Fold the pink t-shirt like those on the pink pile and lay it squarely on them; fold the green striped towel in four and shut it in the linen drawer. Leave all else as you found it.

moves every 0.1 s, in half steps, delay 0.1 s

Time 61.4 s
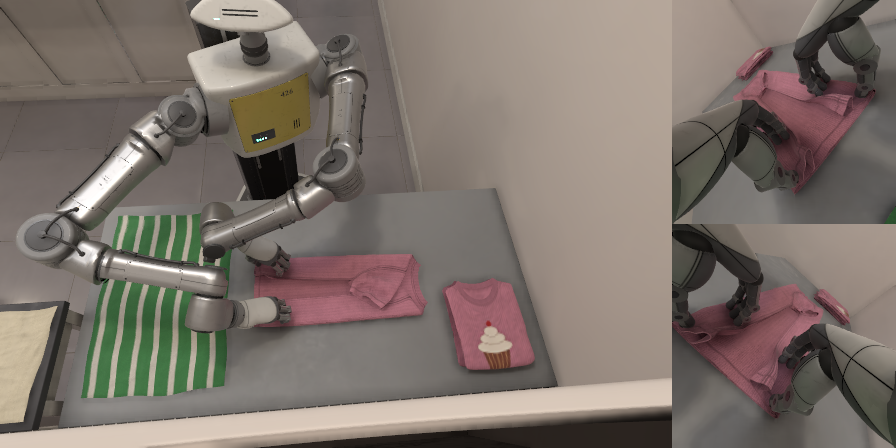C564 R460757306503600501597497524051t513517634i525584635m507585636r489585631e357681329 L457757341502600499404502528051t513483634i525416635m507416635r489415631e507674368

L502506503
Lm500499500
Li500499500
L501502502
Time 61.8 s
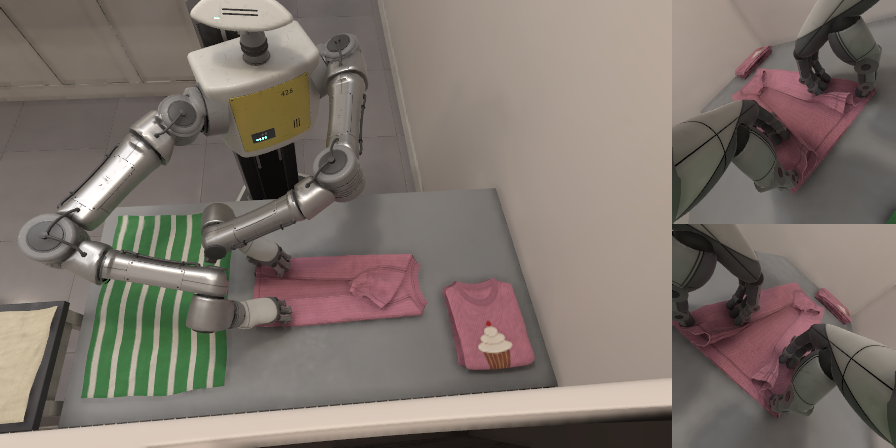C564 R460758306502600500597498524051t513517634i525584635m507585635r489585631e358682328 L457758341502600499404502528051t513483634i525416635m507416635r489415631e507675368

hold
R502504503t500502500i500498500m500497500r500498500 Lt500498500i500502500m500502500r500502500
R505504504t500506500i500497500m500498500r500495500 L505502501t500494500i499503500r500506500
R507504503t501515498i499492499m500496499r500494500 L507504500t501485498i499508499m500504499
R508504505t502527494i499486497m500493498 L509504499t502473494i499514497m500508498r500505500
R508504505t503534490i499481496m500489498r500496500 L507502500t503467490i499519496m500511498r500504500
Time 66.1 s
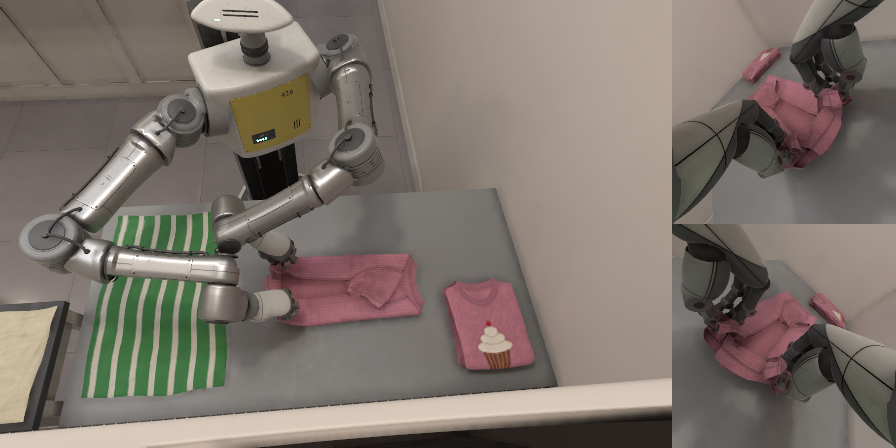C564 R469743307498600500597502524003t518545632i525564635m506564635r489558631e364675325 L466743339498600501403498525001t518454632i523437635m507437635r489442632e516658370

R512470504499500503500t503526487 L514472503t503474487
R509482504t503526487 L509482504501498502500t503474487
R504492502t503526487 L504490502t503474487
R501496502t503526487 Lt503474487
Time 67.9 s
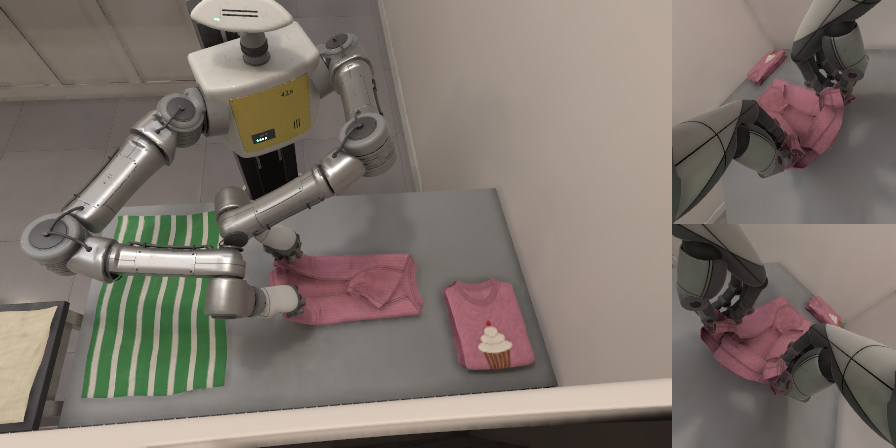C564 R473735307496600499597504524003t518545632i525564635m506564635r489558631e368672323 L471735340496600501403496523001t518454632i523437635m507437635r489442632e521652372

R526474501t503526487 L525474506502498503500t503474487
R526472501499500503500t503526487i497481492 L526472508502498503500t503474487r500501500
R527472502t503526487 L529472508t503474487e525468515
R533472504498500504500t503526487 L531474509501498502500t503474487e520458518
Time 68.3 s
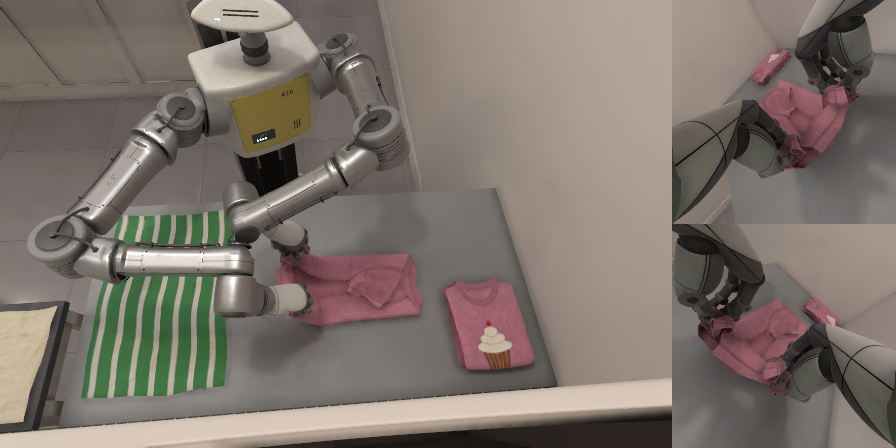C564 R478730307494600499597506524003t518545632i525564635m506564635r489558631e373671321 L475730341494600502402493521001t518454632i523437635m507437635r489442632e527649374

R533474504t503526487 L535472507501496502500t503474487e528466518
R537474503498500504500t503526487 L536474506500498504500t503474487e535480516
R540476504t503526487 L539478507500498504500t503474487e543488516
R543476505499500503500t503526487 L544478506t503474487
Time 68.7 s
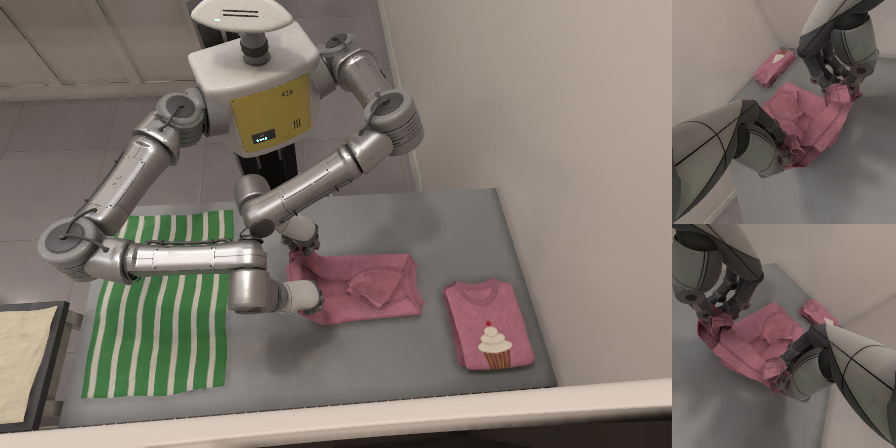C564 R485725307492600498597509524003t518545632i525564635m506564635r489558631e379669319 L482725342491600502402491520001t518454632i523437635m507437635r489443632e533642378

R545478505498500504500t503526487e549488489 L546478507502498503500t503474487
R548478506498500504500t503526487e558488488 L548478506t503474487
R553478505498500504500t503526487e559490490 L551478507502498503500t503473487
R553480505499500503500t503526487e562494490 L554480504500500504500t503473487
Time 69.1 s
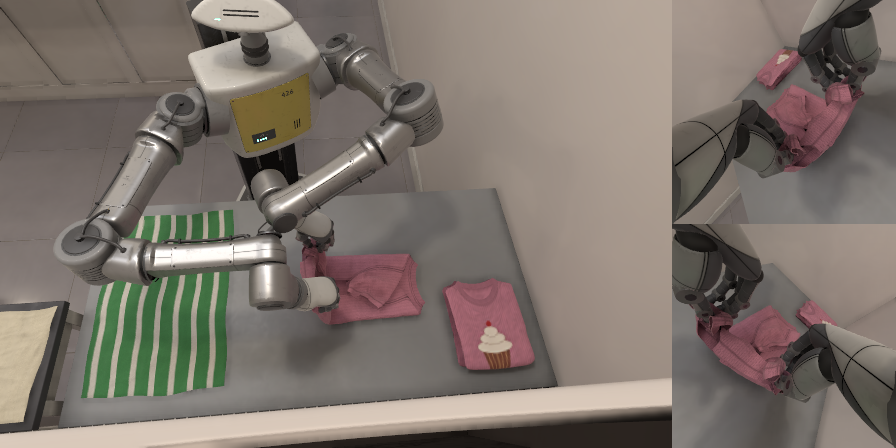C564 R494721308489599497597511524003t518545632i525564635m506564635r489558631e389666317 L492721343489599502402489519001t518454632i523437635m507437635r489443632e542639382

R555482506498500504500t503526487e561490493 L555482506500500504500t503473486i499520492m499510495
R556484508498500504500t503526487e569492493 L557484505t503473486m499511495
R558488507498500504500t503526487 L558488507502498503500t503473486
R558492507498500504500t503527487 L558494507500498504500t503473486r500501500
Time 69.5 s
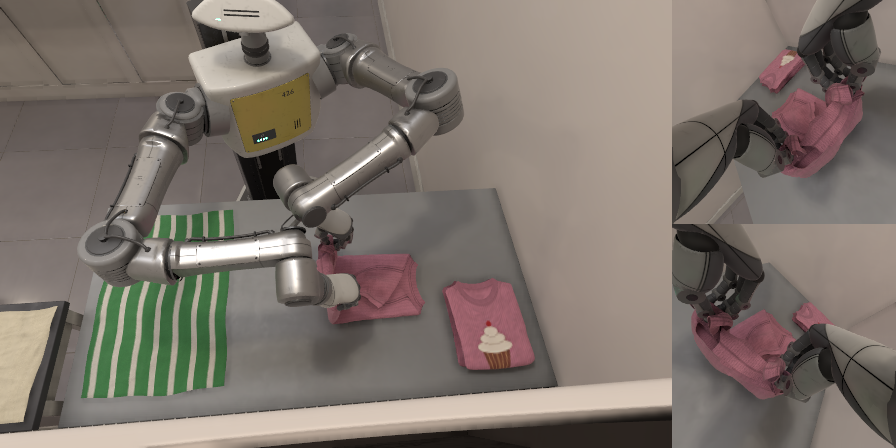C564 R506717308486599496596514524003t518545632i525564635m506564635r489558631e401664316 L503717343486599503403486518001t518454632i524437635m507437635r489443632e553637388

R558498507498500504500t503527487 L558500507501498506500t503473486
R558502507498500504500t503527487 L560504506t503473486
R558508507499500505500t503527486i497480492m500489495 L560508506500500504500t503473486
R558514507499498505500t503527486 L559512504501498506500t503473486
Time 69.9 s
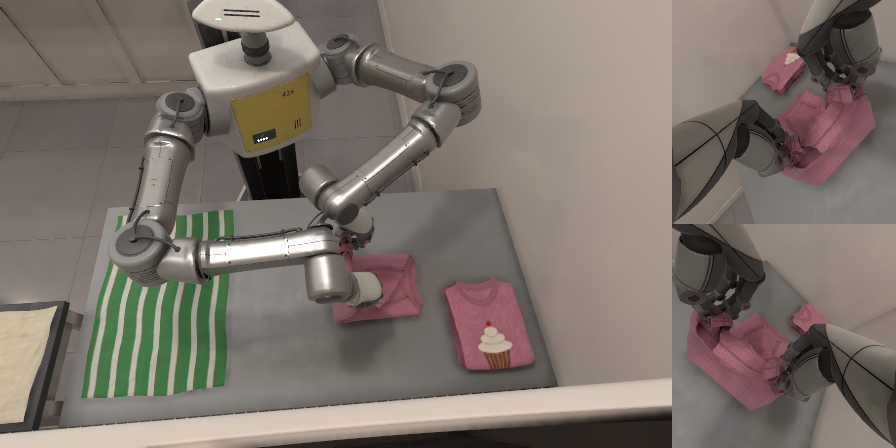C564 R517718309483598496596518523003t518545632i525564635m506564635r489558631e414664316 L515718344483598503403482517001t518454632i524437635m507437635r489443632e564638394

R558518507498498504500t503527487 L558518507501498506500t503473486
R557520505498498504500t503527487r500499500 L557520505500500507500t503472486
R554520504498498504500t503527486m500488495 L555522506500500507500t503472486
R551522507498498504500t503527486e570508516 L553522505501498506500t503472486
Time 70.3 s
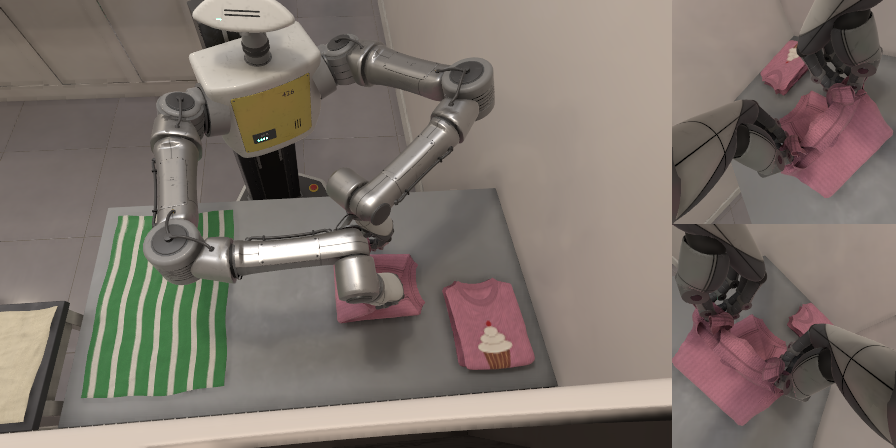C564 R529722310479598495595521525003t518545632i525564635m506564635r489558631e428666317 L527722345478597504404477517001t518454632i524438635m507437635r489443632e574642401

R548522506496500505500t503528486 L548524506500498504500t503472486i497520492e538534524
R543524505t503528486i497480492 L544524503500498504500t503472486
R540526504498500504500t503528486 L542526503501500506500t503472486m499512495
R537530503498500504500t503528486r500499500 L537528503501498506500t503472485i499521491
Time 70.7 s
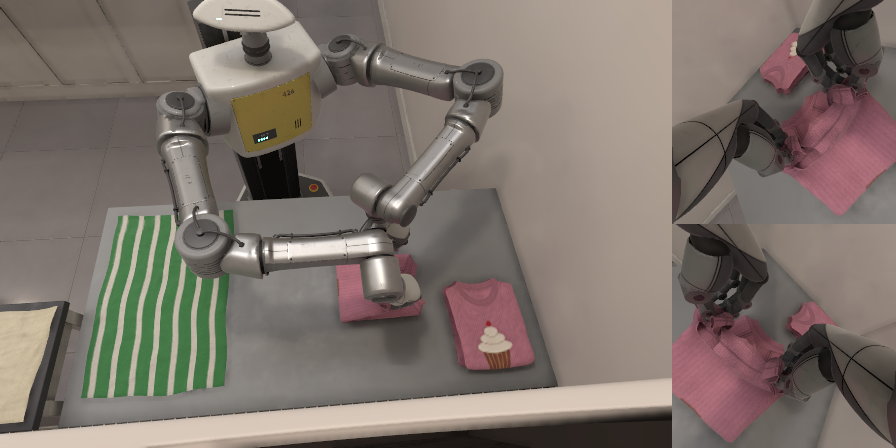C564 R539727310476597494594525524002t518545632i525563635m506564635r489558631e441668321 L537727346474596504405473515001t518455632i523438636m506438635r489443632e582647407

R535532504499500505500t503528486i496480491 L535532504501498506500t503471485
R533534504498500504500t503528486 L534534505500498504500t503471485r500501500
R531534505498500504500t503528486 L533536504500498504500t503470485i492518492m500513494
R526534505498500504500t503528486i498479491 L528534504499500505500t503470485
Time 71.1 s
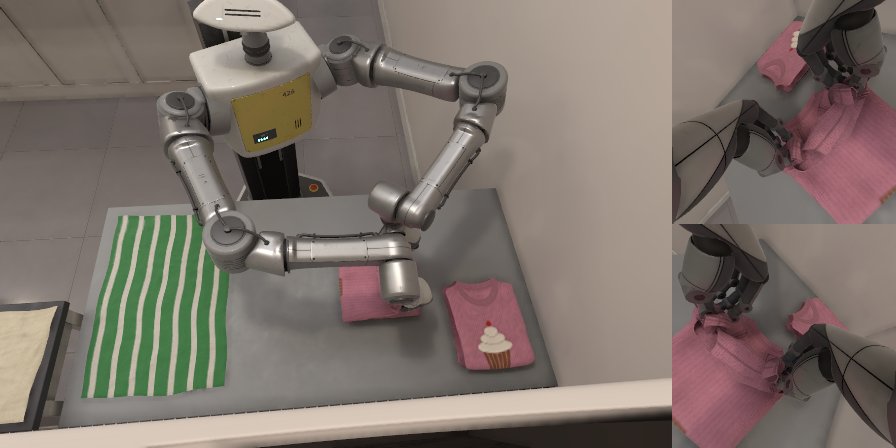C564 R547734311472596493593528524002t518545632i523563635m506563635r489557631e451672325 L544734346470595505406469514000t518455633i530441635m506437636r489444632e587652411

R524532504t503528486 L523532503500500504500t503470485
R520530502498500501500t503528486 L521530504500500504500t503471486i498521491m500511495
R517530501498500501500t503528486 L518530503t503472485
R513528502497500502500t503529486 L515528502499500503500t503471485r500501500
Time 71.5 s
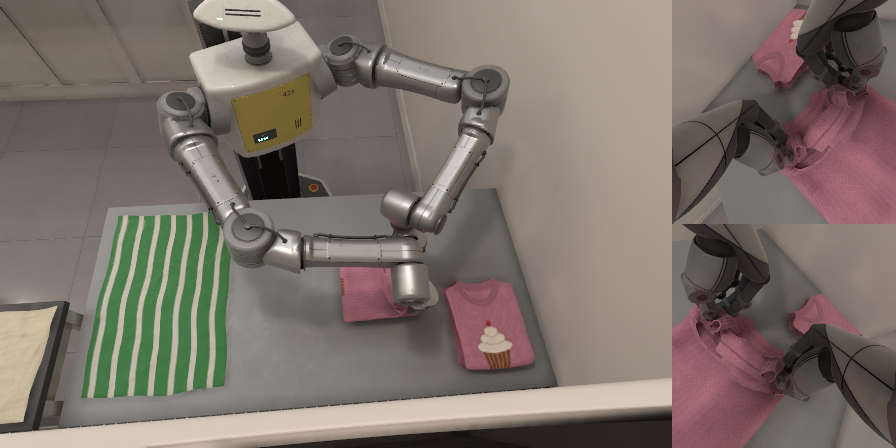C564 R552741311470595492592531524002t518545632i521564635m506563635r489557631e459676329 L549741347466594505407466514000t518453632i524438636m506439636r489444632e590657414

R511526503t503529485 L513526502500500504500t503471485i496522490
R509524504498500501500t503529485 L511524503t503471485
R508524502t503529485 L508524502499500503500t503471485
R507520503t503529485 L507520503t503471485
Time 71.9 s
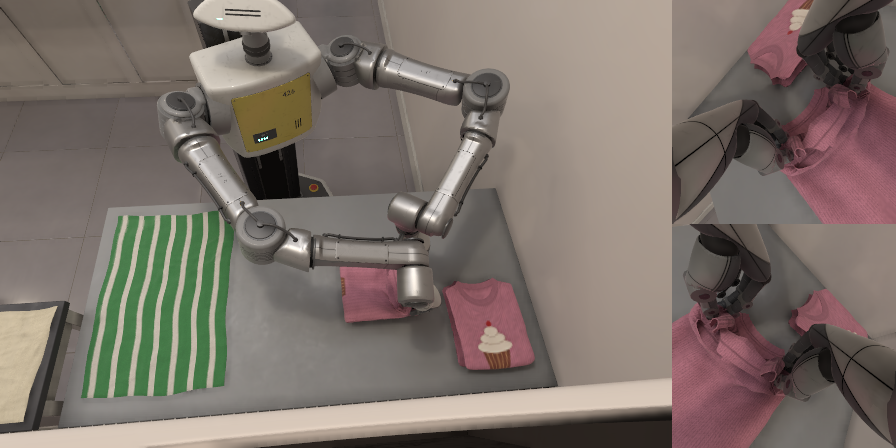C564 R555747311469595491592532524002t518545632i521564635m506563635r489557631e464680332 L552747347464593506408463513000t518453632i525438636m506439636r489445632e592661415

R501510502500500500500t503529485 L504512502t503471485
Rt503529485 Lt503471485
Rt503529485 Lt503471485
Rt503529485 Lt503471485
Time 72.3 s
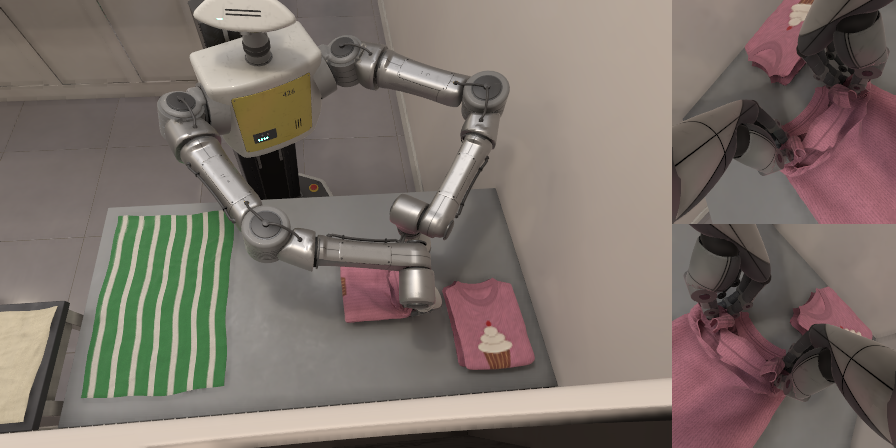C564 R556749312469595492591533524002t518545632i521564635m506563635r489557631e466682334 L553749347463593505408463514000t518453632i525438636m506439636r489445632e593663416

Rt503529485 Lt503471485
Rt503529485 Lt503471485
R496498500t503529485 L496498500t503471485
R493498500t503529485 Lt503471485
Rt503529485 L496496500t503471485
Rt503529485 Lt503471485
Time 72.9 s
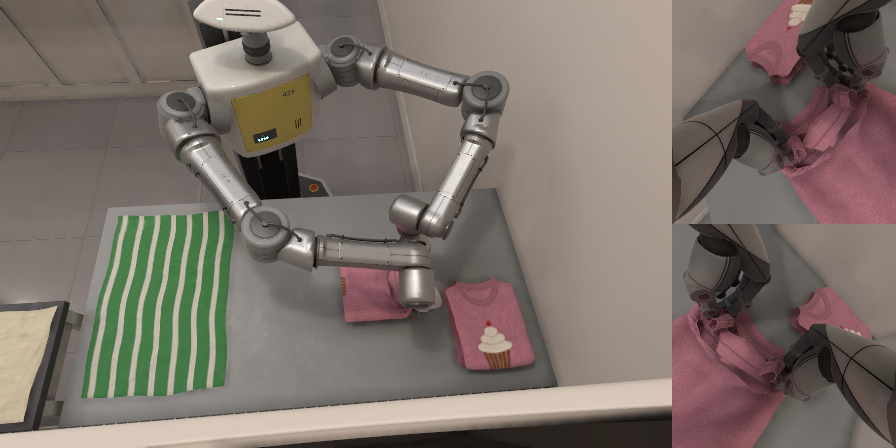C564 R555749311469595491591533524002t518545632i521564635m506563635r489557631e466682334 L553749347463593505408463514000t518453632i525438636m506439636r489445632e593663416

Rt503529485 L496498500501500502500t503471485
Rt503529485 Lt503471485
Rt502522490i501483493m500491496 L498498501499500498500t503474487i497520491
R497496502501500497500t501516494i502487496m500493498 L498496501499498494500t501487494i498512495m500506497r500497500
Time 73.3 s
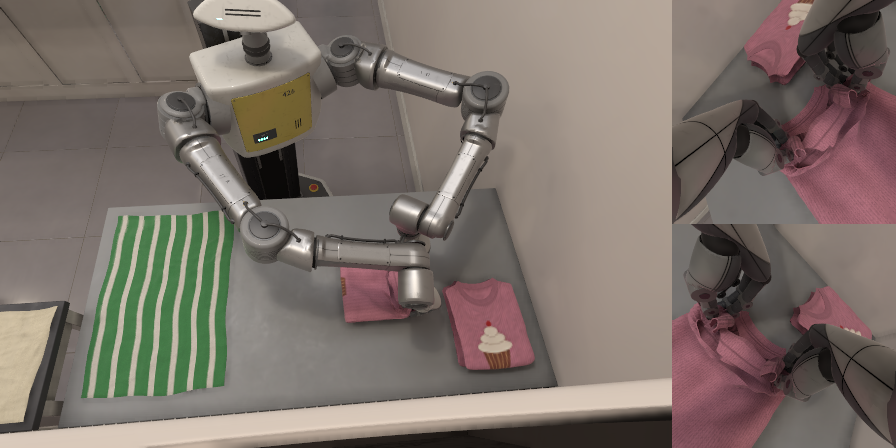C564 R555749311469595492591532524002t518545632i521564635m506563635r489557631e465682333 L553749347463593506408462514000t518453632i525438636m506439636r489445632e593663416

R497496502503500493500t501514495i501488496m500494498r500501500 L498496501499498491500t499503501i500502499m500500499r500492500
R497496502502500492500t500506498i500493498m499496498r500504500 L497498502499500491500t498510502i500498500m500497500
R497496499502500492500t499496501i500500499m500500499r500507500 L497498502499500491500i500499500r500494500
R498496501502500492500t498491501i500504500m500504499r500509500e492502495 L498496501499500491500t498511501i500495500m500495500r500494500
